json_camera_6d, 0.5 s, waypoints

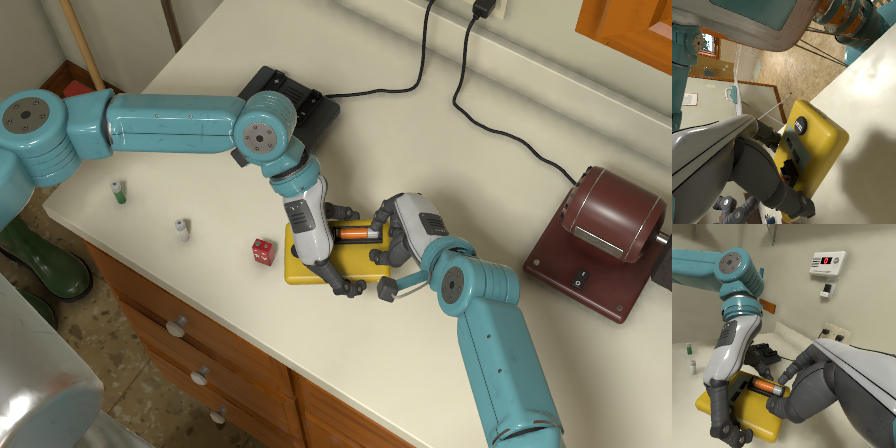R 53 19 1262, -46 26 85, 4 -95 31, 12, tips 16 28 124, 15 67 126, 6 43 75. L 20 37 1312, 60 27 75, 1 -94 33, 83, tips 15 3 125, 21 -99 126, 4 -92 126. Camera 1308, -3 -46 -89
{"right": {"position": [0.053, 0.019, 1.262], "rotation": [-0.885, -0.174, -0.433, 0.037, -0.951, 0.307], "gripper": 0.012, "thumb": [0.016, 0.028, 0.124], "index": [0.015, 0.067, 0.126], "middle": [0.006, 0.043, 0.075]}, "left": {"position": [0.020, 0.037, 1.312], "rotation": [-0.797, 0.191, 0.574, 0.013, -0.943, 0.332], "gripper": 0.083, "thumb": [0.015, 0.003, 0.125], "index": [0.021, -0.099, 0.126], "middle": [0.004, -0.092, 0.126]}}

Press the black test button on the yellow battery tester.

{"right": {"position": [0.071, 0.014, 1.244], "rotation": [-0.888, -0.170, -0.428, 0.034, -0.951, 0.306], "gripper": 0.012, "thumb": [0.016, 0.028, 0.125], "index": [0.015, 0.065, 0.126], "middle": [0.006, 0.044, 0.074]}, "left": {"position": [0.020, 0.036, 1.312], "rotation": [-0.798, 0.190, 0.573, 0.013, -0.944, 0.331], "gripper": 0.068, "thumb": [0.017, -0.036, 0.123], "index": [0.021, -0.083, 0.128], "middle": [0.004, -0.082, 0.124]}}
